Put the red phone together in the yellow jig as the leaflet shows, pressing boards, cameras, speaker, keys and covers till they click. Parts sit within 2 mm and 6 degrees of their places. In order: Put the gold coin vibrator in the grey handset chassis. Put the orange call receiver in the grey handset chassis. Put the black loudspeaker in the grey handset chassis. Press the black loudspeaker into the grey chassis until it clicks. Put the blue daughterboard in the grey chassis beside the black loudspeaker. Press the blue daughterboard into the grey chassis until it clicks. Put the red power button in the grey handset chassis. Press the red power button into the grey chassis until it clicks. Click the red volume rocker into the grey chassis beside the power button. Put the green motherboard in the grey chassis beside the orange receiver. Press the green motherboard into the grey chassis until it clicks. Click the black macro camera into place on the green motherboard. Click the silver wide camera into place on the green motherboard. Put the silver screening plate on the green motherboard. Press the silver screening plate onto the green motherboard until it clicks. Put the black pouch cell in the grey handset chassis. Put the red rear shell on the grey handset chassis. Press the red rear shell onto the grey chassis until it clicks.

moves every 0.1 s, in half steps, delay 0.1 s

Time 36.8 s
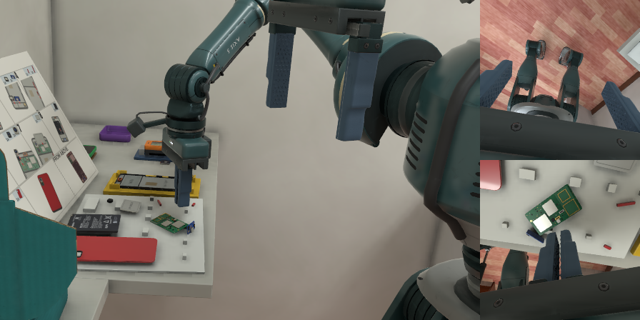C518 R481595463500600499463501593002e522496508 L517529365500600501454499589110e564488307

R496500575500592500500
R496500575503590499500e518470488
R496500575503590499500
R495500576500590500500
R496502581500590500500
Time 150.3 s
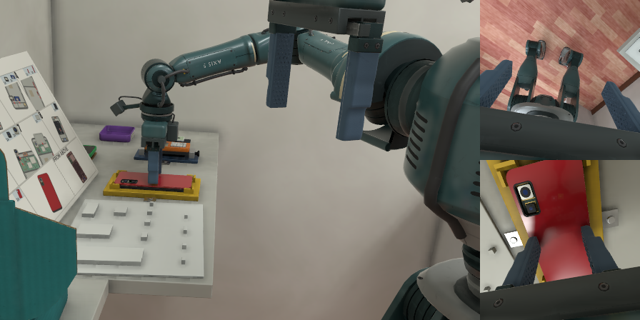C518 R461600505499600500495500600046e531524523 L518529365500600501454499589110e564488307

R500502500
R498506499498500499500
R498510499
R500512500
R502516501
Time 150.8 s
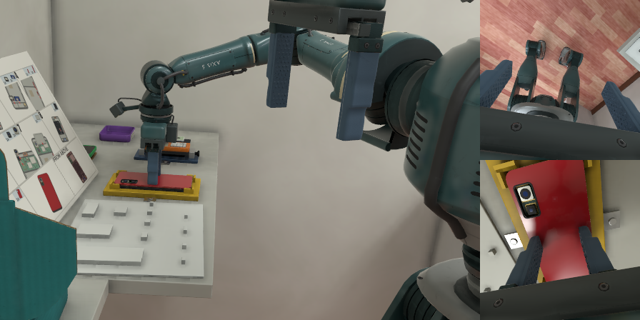C518 R461601505500600499495501600046e531524523 L518529364500600501454499589110e564488307

R502522501
R502526501
R502532501
R502538501
R502542501
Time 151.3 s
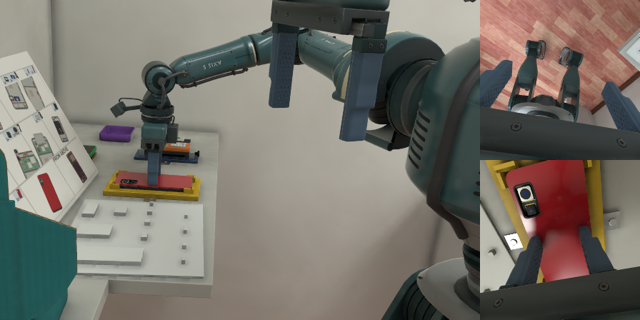C518 R461601505499600500496500600046e531524523 L518529364499600501454499589110e564488307

R502544501
hold
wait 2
R502514501e504506502
R502490501e509504504
R502484501
